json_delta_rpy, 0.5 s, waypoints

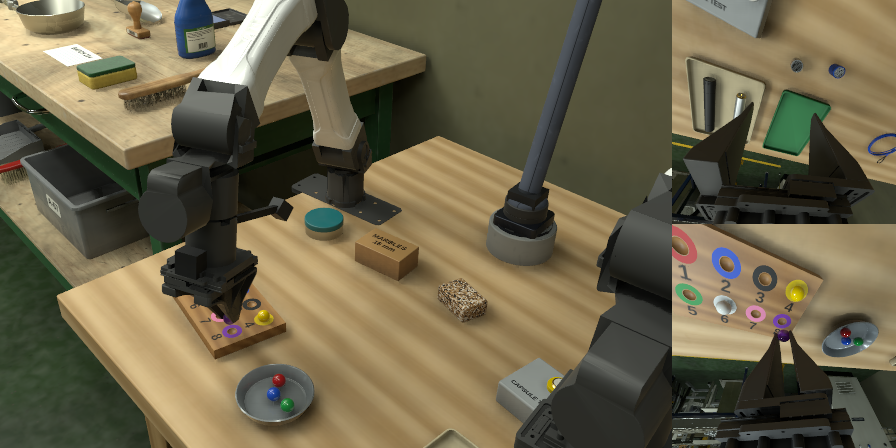R 434 -172 49, 19 6 -98, -28 96 1, 15. L 397 294 111, -2 -2 -100, -1 100 -2, 75. Camera 855 367 599, -64 -55 -53, -66 76 0

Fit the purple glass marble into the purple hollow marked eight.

{"right": {"position": {"x": -3.2, "y": -1.1, "z": -19.5}, "rotation": {"roll": -1.0, "pitch": 2.8, "yaw": 0.0}, "grip": 0.40}, "left": {"position": {"x": 0.0, "y": -0.1, "z": 0.0}}}
